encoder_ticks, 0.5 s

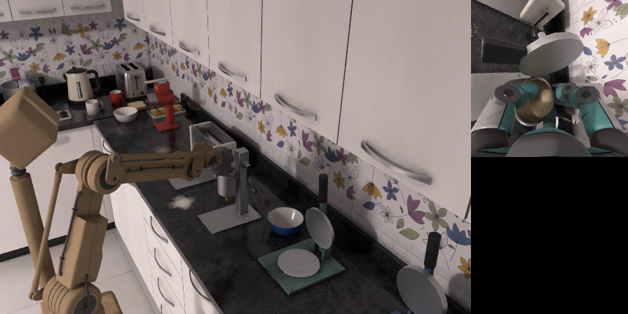R joints -24 25 111 18 38 38, 690 332 250, 64 49 -59, 76 -51 40, 35, tips 0 -29 120, 19 11 117, -28 16 121. Torso joints 94. Camera -10 -1034 1098, 42 78 -47, 88 -48 -1
1780,2332,3311,2251,2484,2476,35,0,-29,120,19,11,117,-28,16,121,94

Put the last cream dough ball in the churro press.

1780,2333,3312,2251,2485,2477,37,0,-30,120,20,12,117,-29,16,121,94
